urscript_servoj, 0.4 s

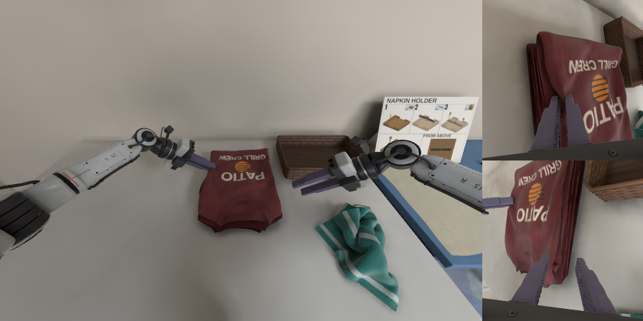R joints 56 65 -63 99 -67 58 -157, 489 -197 908, 17 70 -69, 0 -70 -71, 44. L joints 63 36 -66 64 -74 57 -162, 629 125 868, 24 -68 -69, 0 -71 71, 10. Torso joints 357. Base. Head 0 42. Camera 154 0 1333, 74 0 -67, 0 -100 0
servoj([0.9697, 1.1302, -1.0949, 1.7220, -1.1716, 1.0116, -2.7435]) # right
rq_move(167) # right
servoj([1.1017, 0.6297, -1.1596, 1.1244, -1.2880, 0.9989, -2.8311]) # left
rq_move(234) # left
set_torso([0.357])
set_base([0.000, 0.000, 0.0000])
set_head([0.0008, 0.7338])

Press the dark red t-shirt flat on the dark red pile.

servoj([1.0977, 0.6343, -1.1559, 1.1190, -1.2836, 1.0022, -2.8424]) # left
rq_move(242) # left
